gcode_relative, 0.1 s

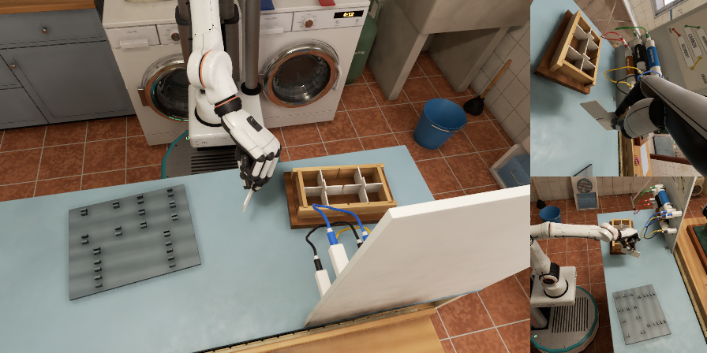R 591 83 1002, 43 -19 -88, 48 88 5, 0, tips 22 58 176, 24 77 178, 9 62 93, -13 58 84, -29 55 79. Camera 1043 23 1733, -54 11 -84, 13 99 5

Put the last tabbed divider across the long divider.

G91 G1 X-2.3 Y23.6 Z-0.2 A-0.2 B0.1 C2.5 S0.0
